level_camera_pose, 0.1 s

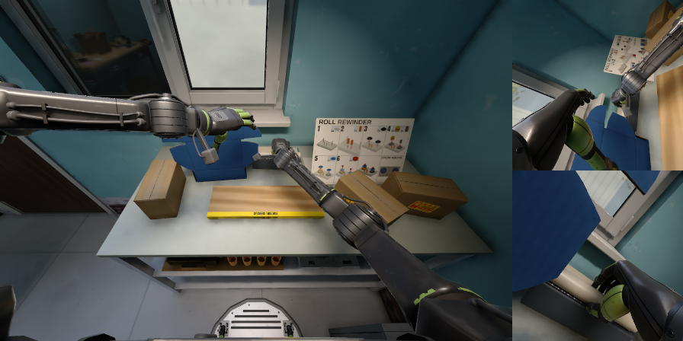R 92 531 633, 1 88 47, 2 -47 88, 25, tips 17 22 125, 22 61 124, 4 62 123, -12 61 120, -28 61 109. L -65 308 432, 5 88 47, -78 33 -53, 96, tips 15 23 117, 21 -117 118, 4 -117 119, -13 -118 115, -28 -115 95. Base. Head 0 46. Camera 632, 0 72 70, 100 0 0
R523633408501588547502453588025t500500500i500500500m500500500r500500500l500500500 L484577358505588547422533447096t500500500i500500500m500500500r500500500l500500500 B500500500 E500500

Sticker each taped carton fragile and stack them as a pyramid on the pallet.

R524635411500590544501456590010t503550477i497480491m500492497r500497499l500501500 L484577358505588547422532447096
